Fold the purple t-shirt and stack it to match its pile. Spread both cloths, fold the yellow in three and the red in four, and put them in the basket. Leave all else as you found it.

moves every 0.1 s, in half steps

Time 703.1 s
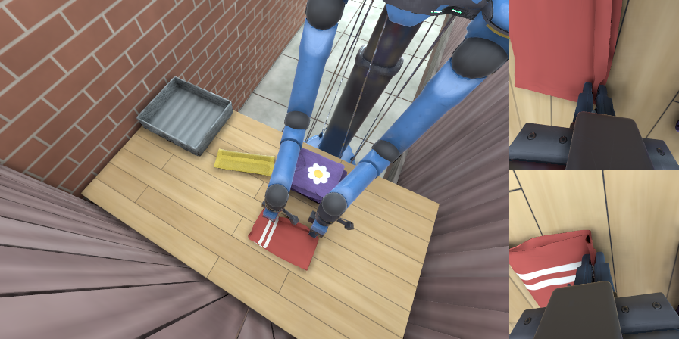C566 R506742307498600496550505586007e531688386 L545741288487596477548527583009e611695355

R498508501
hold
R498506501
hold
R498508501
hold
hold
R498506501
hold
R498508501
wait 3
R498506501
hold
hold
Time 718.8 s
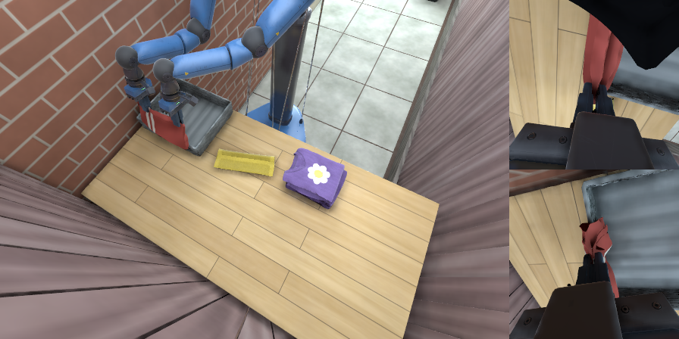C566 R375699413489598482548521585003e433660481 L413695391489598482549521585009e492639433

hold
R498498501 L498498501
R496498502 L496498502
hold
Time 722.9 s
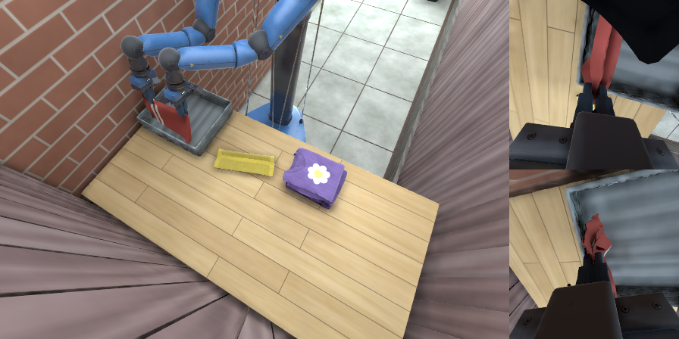C566 R379697422490598482548521585003e438664488 L417693400490598482549521585009e497646439

hold
hold
hold
hold
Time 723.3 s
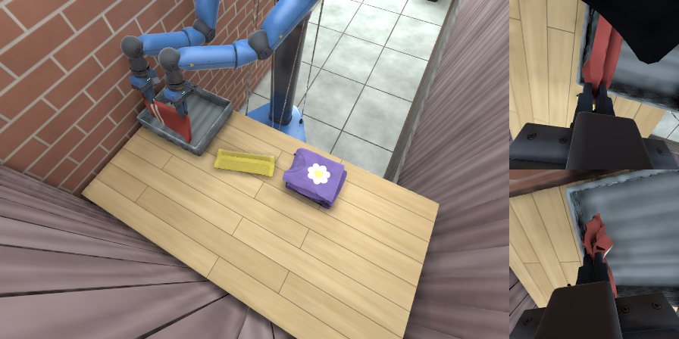C566 R379697422490598482548521585003e438664488 L417693400490598482549521585009e497646439

hold
R497514495 L498514496
R494528489 L496530493
R492534486 L495536491
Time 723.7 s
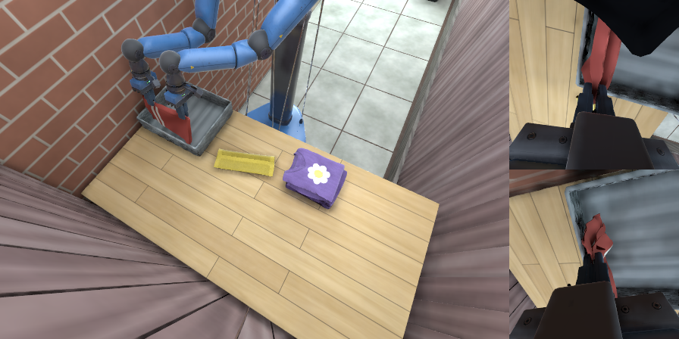C566 R379700421490598482548521585003e438663487 L417696400490598482549521585009e497645438

R493532488 L496534493
R498528496 L501530502
R504524507 L506528511
R507522512 L509528516
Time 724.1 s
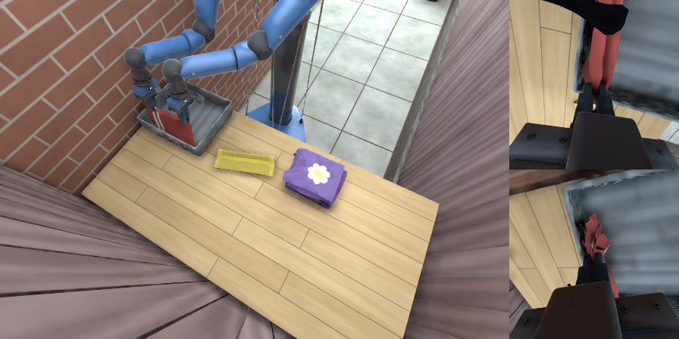C566 R378706420490598482548521585003e438664488 L416703399490598482549521585009e497646438

R508522511 L509528518
R507522510 L509528516
R507524512 L508528514
R509526516 L511528517
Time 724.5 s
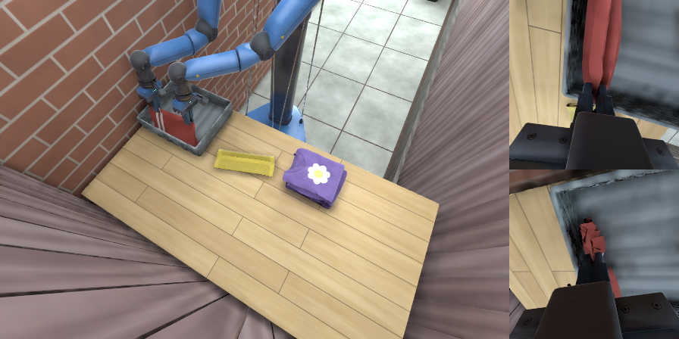C566 R379712422490598482548521585003e440665490 L418710403490598482549521585009e500648440

R510526519502500499500 L512528523502500499500
R511526521 L513528525
R512526523502500499500 L515528524502500499500
R514526522 L514528522504500498500
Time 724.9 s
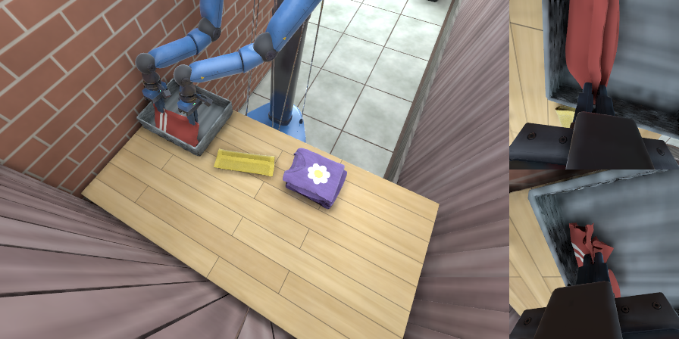C566 R381717426490598483549520585003e443667494 L421715407490598483549520585009e503651443

R514528522502500499500 L512528523
R511528521 L513530525
R512526523502500499500 L513528525502502499500
R511524521 L512526523
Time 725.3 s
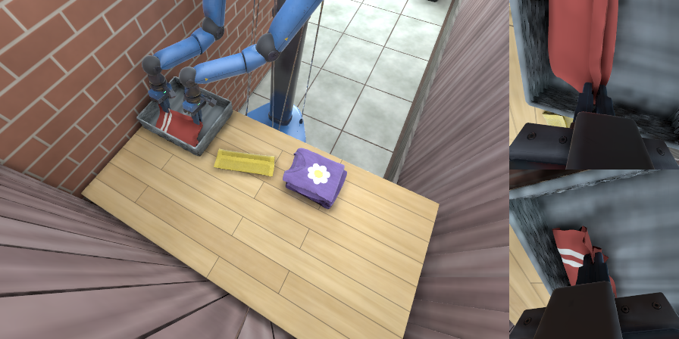C566 R385724431491598484549518586003e446668497 L424723413491598484549518585009e505653445

R511522521 L514524522
R512522523 L514524522
R511520521 L511524521
R511522521 L511524521
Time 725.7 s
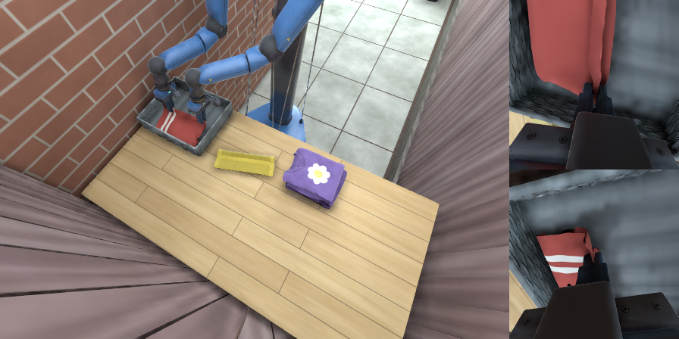C566 R387729436491598484549518586003e450669501 L427728418492598485549517585009e508656447

R510520519 L511522521
R508512511 L508514514
hold
R500500500
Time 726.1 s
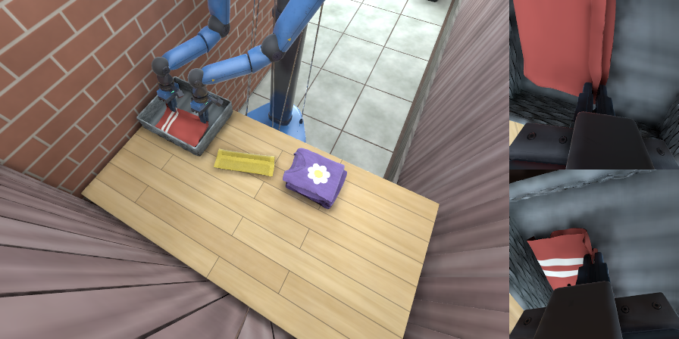C566 R389732439491598484549518586003e452670503 L429731421491598485549518585009e509657449

hold
R501500502 L502500499
R503506505 L504506503
R505512509 L504512507498500501500
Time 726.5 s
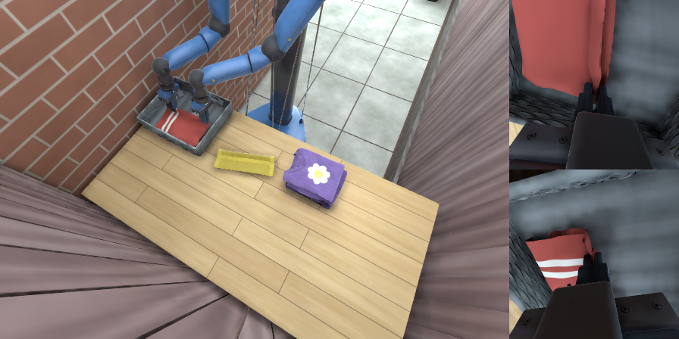C566 R389733439491598484549518586003e452670504 L429732421491598485549518585009e510657449

R506514511498502501500 L505516509496500502500
R505512509496502502500 L505516509496500502500
R507512508496500502500 L506516511
R507512508496500502500 L505514509498500501500
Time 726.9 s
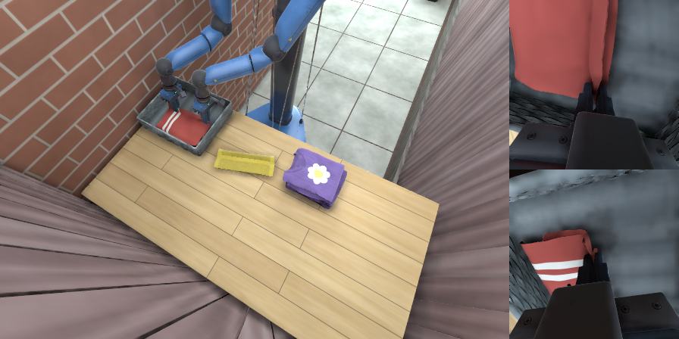C566 R390736441490598482549520585003e454670506 L430736423490598482549520585009e511658450

R504508507 L505508504
hold
L500500500
R499500498
hold
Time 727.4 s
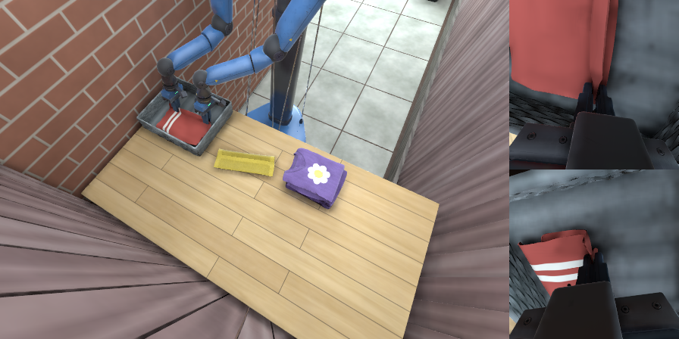C566 R391736442490598482549521585003e455670507 L430737423490598482549521585009e511658451

R500500500500500500540 L500500500500500500540
R502498504500500500540 L501498502500500500540
R503498505500500500540 L503498505500500500540
R504498507501500502540 L504498507500500500540
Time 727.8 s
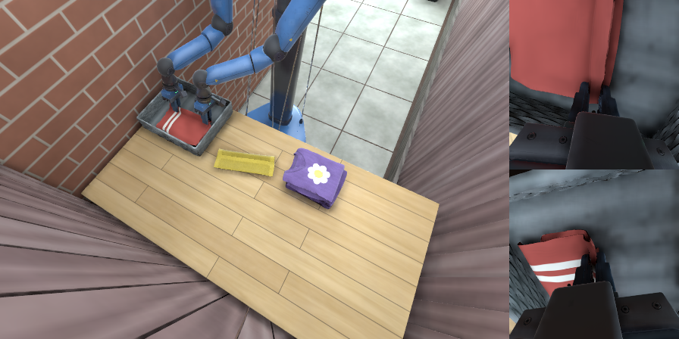C566 R391736442490598482549521585017e455671507 L430737424490598482549521585025e512659451

R504496507501500502533 L504496507500500500525
R506496506 L504496507
R506498506 L506498506
R504498507 L505498504
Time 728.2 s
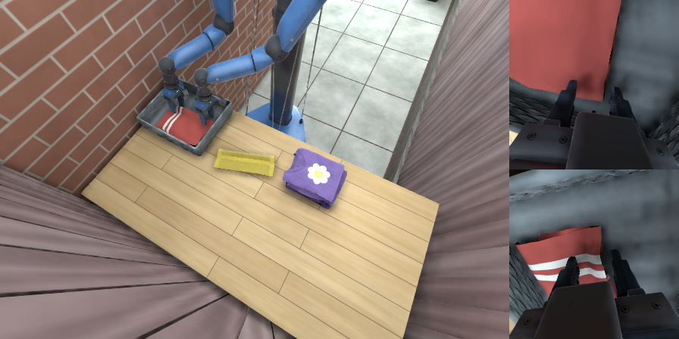C566 R392736444489598482549521585050e457671508 L431736425490598482549521585050e513660452

R504498507 L503498505
R506498511 L504496507
R509496516503500496500 L506496511504500498500
R510498519504500495500 L507498512505500497500
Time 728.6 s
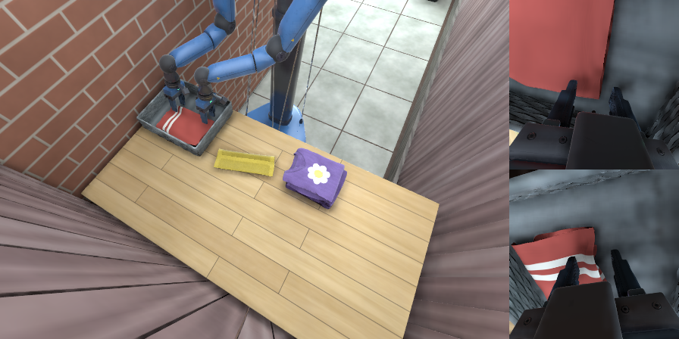C566 R393735446490598483549519585050e458671510 L432735427491598483549519585050e514660452

R510498519505500497500 L507498512505500497500
R510498519505500497500 L507498512505500497500
R511498517505500497500 L506496511505500497500
R507498512505500497500 L505498509
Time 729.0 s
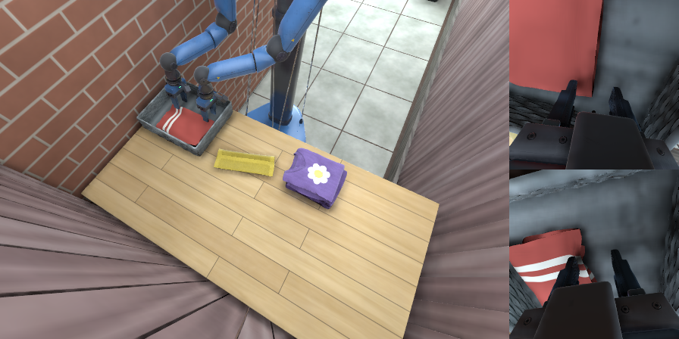C566 R395735450493599486549516586050e460671511 L433735429492599486550516585050e515660452

L502500504502500499500
R500500500
hold
R500500500
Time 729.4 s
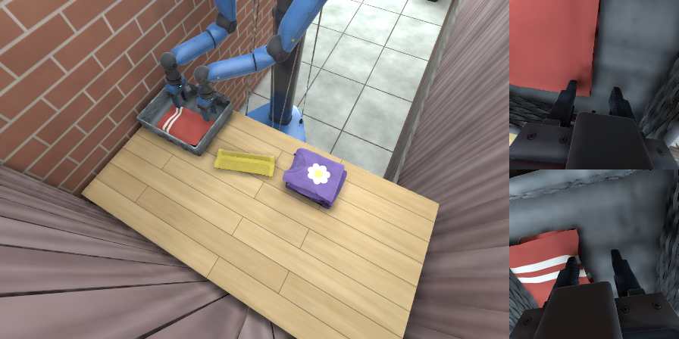C566 R396735451494599488550513586050e459671511 L434735430493599488550514586050e515660452

hold
R501500502 L503498501502500499500
R502502504504500498500 L504500503504500498500
R504506507509500495500 L502500504507500496500
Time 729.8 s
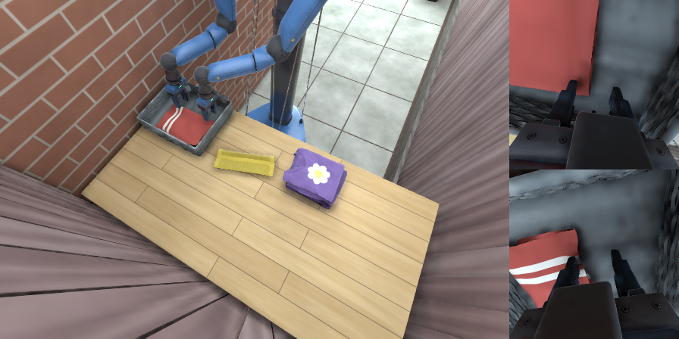C566 R396735451494599490550511586050e459671511 L434735430494599490550512586050e515660452

R504508507511500494500 L502500504509500495500
R504508507511500494500 L503500505507500496500
R507506510509500495500 L504502507505500497500
R509502513507500496500 L504502507505500497500
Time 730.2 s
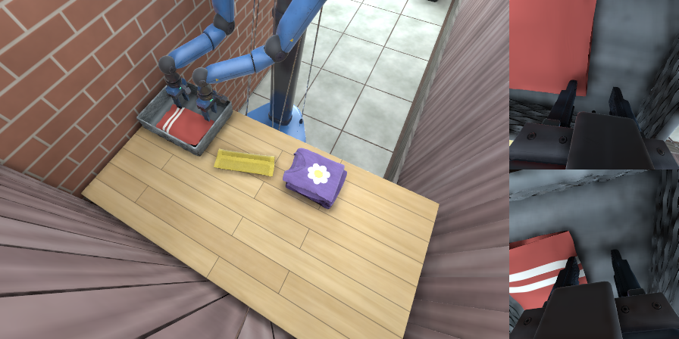C566 R397737453499600497550503587050e457671509 L435735431497600495550506586050e513659451

R509502516505500497500 L504502507
R506492511504500498500 L506492506504500498500
R502460499500500500500 L504464500502500499500
R500432491496500502500 L501438493498500501500
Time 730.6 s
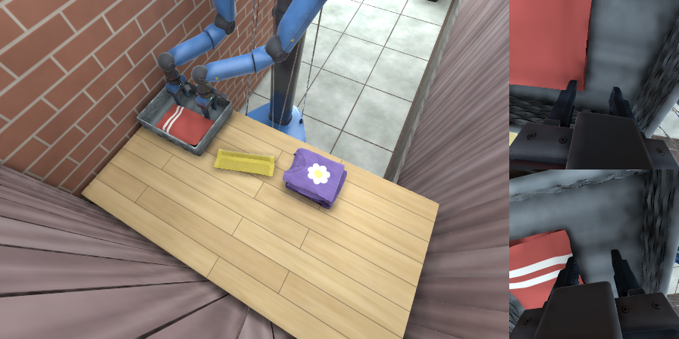C566 R398731455499600498550502587050e458671509 L436730432498600496550504586050e514660451

R498422488495500503500 L501426490496500502500
R498420488495500503500 L501426490
R498420488495500503500 L502428492498500501500
R498432488496500502500 L502436492
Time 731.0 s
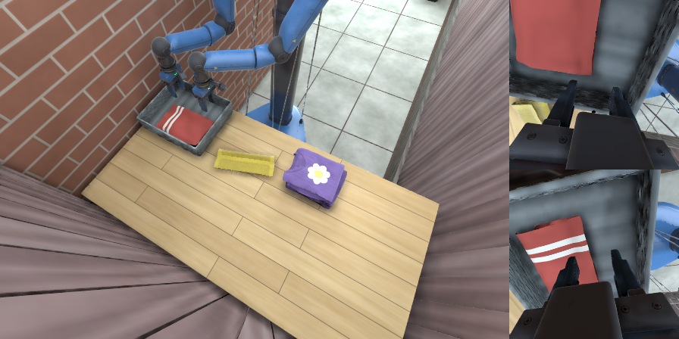C566 R398716452497600495550506586050e457671509 L436716430496600495550506586050e516661451

R498462492 L502464495
hold
hold
L500500500498500501500
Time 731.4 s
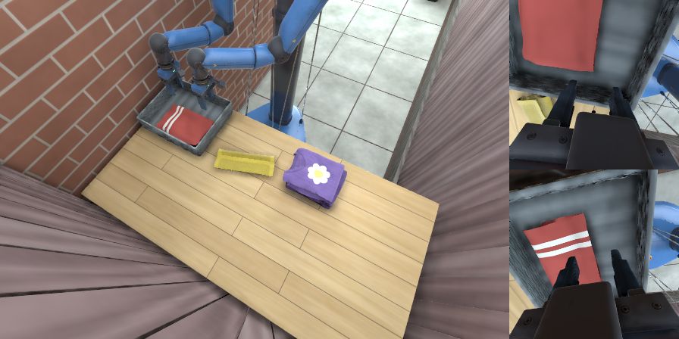C566 R397711451497600494550507586050e456671508 L436711429497600494550507586050e515661451

L500500500
hold
hold
R518492470500496500500 L521492475502496499500
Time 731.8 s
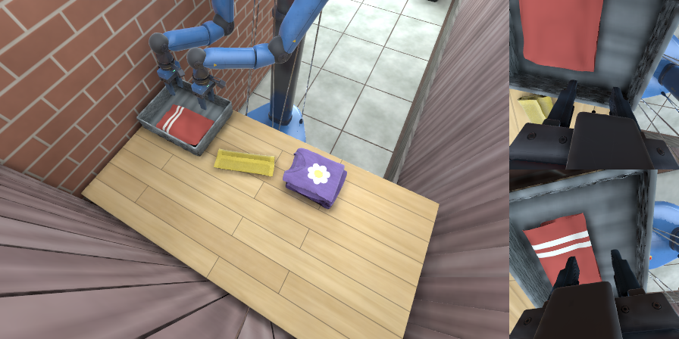C566 R398711451497600494550507586050e456671508 L436711429496600494550507586050e516661451

R537486442502494499500 L542486448502494499500
R545482428502492499500 L553484438502494499500
R547482427502492499500 L553482438502492499500
R546482430502494499500 L551482438502492499500
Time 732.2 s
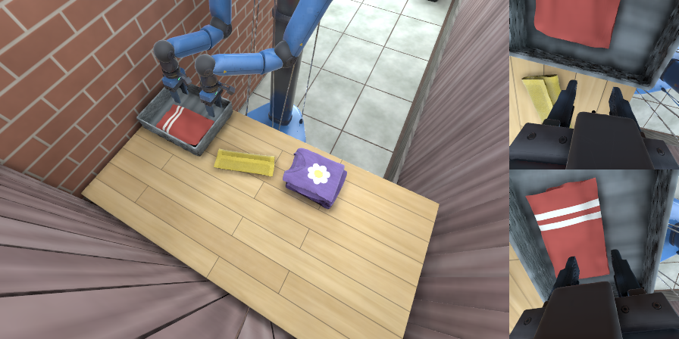C566 R406708437497600496545505589050e454670502 L446708417497600495545506589050e521663447

R543482432502494499500 L550482441502494499500
R543482432502494499500 L550484441504494498500
R543484432501492497500 L550484441504492498500
R546490430501492497500 L552488440502492499500
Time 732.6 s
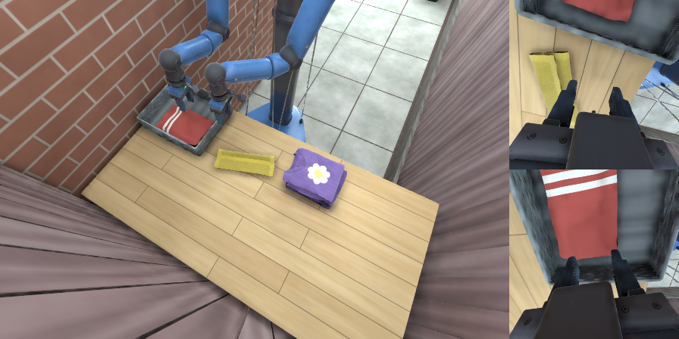C566 R417704420498600497540503592050e452668492 L458704402498600498540503592050e526664443

R550494428504492498500 L554494439502492499500
R550496428504492498500 L556498440503492496500
R550496428504492498500 L556498440503492496500
R550496428502492499500 L554498439504492498500
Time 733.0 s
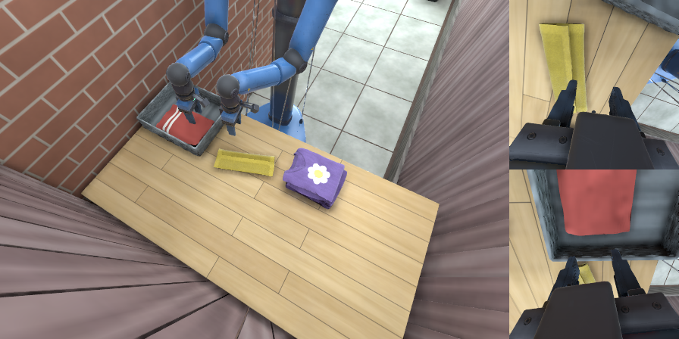C566 R428703403499600501534500594050e451663479 L471703388499600500534500594050e530664439

R548496429502492499500 L555498441504492498500
R548498429504492498500 L555498441504492498500
R551498430504490498500 L555496441504492498500
R551496430502490499500 L555496441502490499500
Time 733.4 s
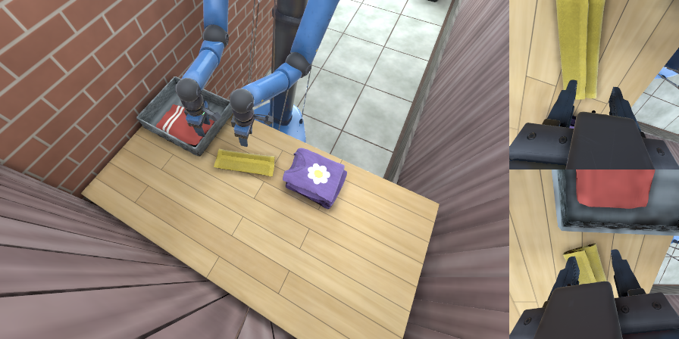C566 R439703387500600503528497596050e453656465 L482703375500600503528497596050e532663433

R550496428502492499500 L555498441502490499500
R550496428504492498500 L555498441504492498500
R548496429504492498500 L554496439504492498500
R545496432501492497500 L551496443504492498500
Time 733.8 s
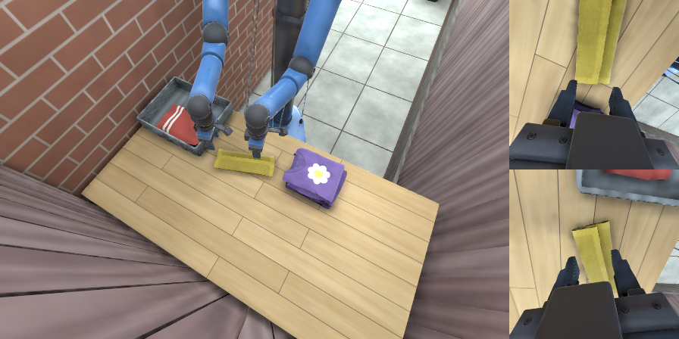C566 R449702371501600506522494597050e456644449 L494702361501600506522494597050e534661426

R544496438501492497500 L547496448502492499500
R530498459 L534498466
R512498484500498500500 L514498488499498498500
hold
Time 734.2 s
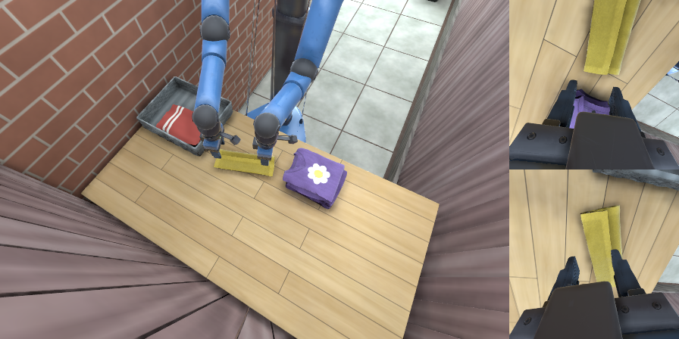C566 R455702364501600507519493598050e458631439 L500702355501600507519493598050e536659421

L497498504
hold
hold
hold
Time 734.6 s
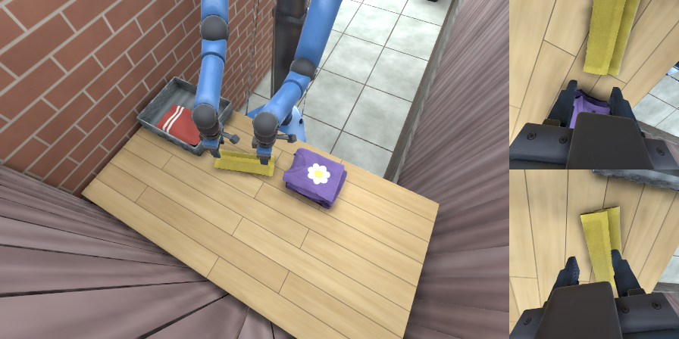C566 R454702364501600507519493598050e458632439 L500702355501600507519493598050e536659421

L501502497
hold
hold
hold
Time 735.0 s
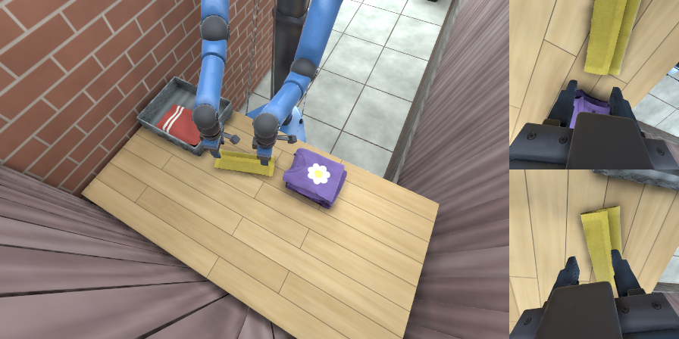C566 R454702364501600507519493598050e458632439 L500702355501600507519493598050e536659421

R501502502 L501500502
R500510500e500508500 L500508500e500510500
R500522500e499522498 L500522500e499524498
R500534500e500536500 L500536500e500536500
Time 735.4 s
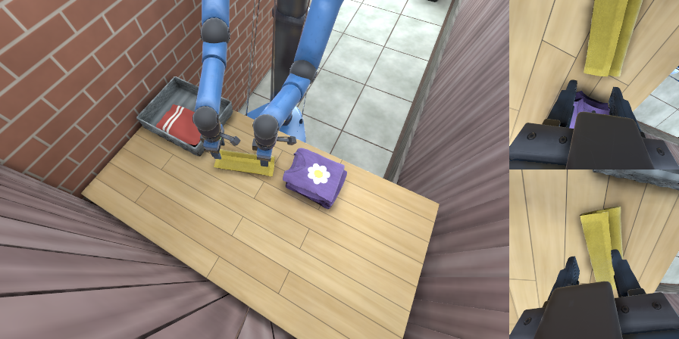C566 R454706364501600507519493598050e458634439 L500706355501600507519493598050e536662421

R500546500e501538497 L500548500e500540500
R500550500e501536497 L500550500e500540500
R500542500e501536497 L501542502e500540500
R500538500e500538500 L501538502e500540500
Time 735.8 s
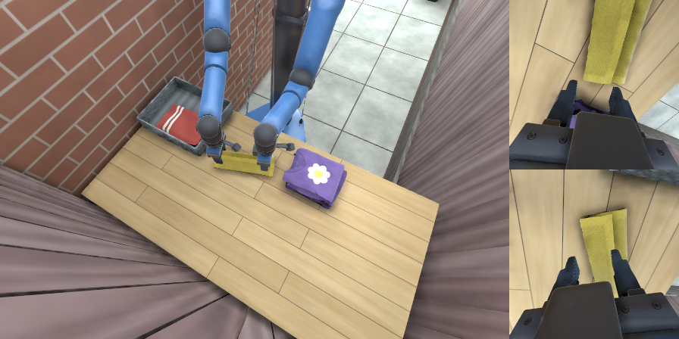C566 R454716364501600507519493598050e458642439 L500716355501600507519493598050e536670421

R500536500e500540500 L500536500e499540498
R501538502e500542500 L500536500e499540498
R500540500e500540500 L500538500e500540500
R500540500e500540500 L500540500e500540500
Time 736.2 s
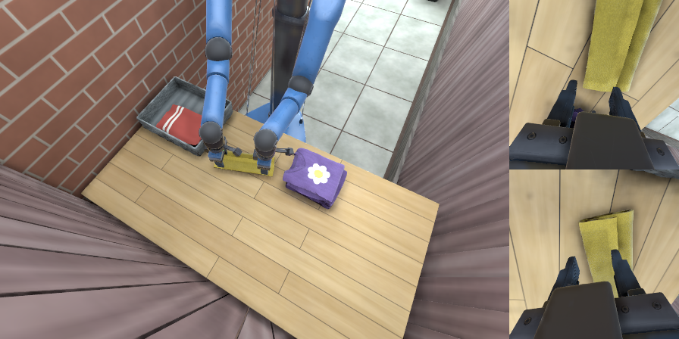C566 R454725364501600507519493598050e458651439 L500725355501600507519493598050e536679421

R500538500e500540500 L500540500e500540500
R501536502e500540500 L501538502e500540500
R501532502e500540500 L501532502e499538498
R500522500e501540502 L500520500e498534496
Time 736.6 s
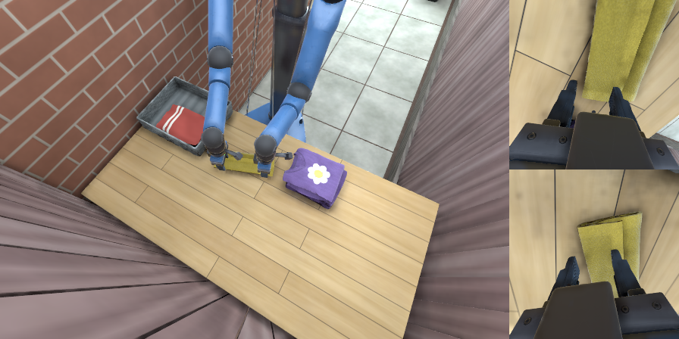C566 R454733364501600507519493598050e458660439 L500733355501600507519493598050e536688421

L500508500
hold
hold
hold
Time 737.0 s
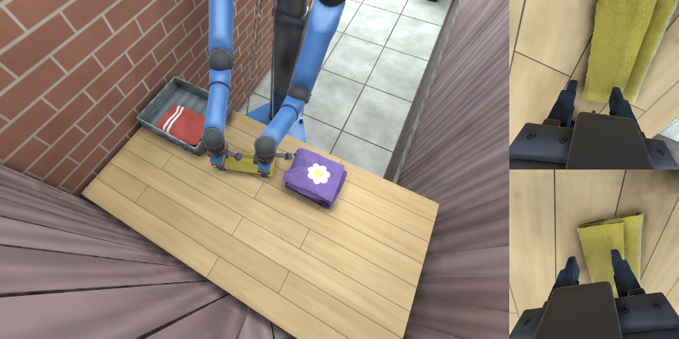C566 R454733364501600507519493598050e458663439 L500733355501600507519493598050e536690421

hold
R496506502 L496504502
R493510504 L492508507
R491512505 L490510507
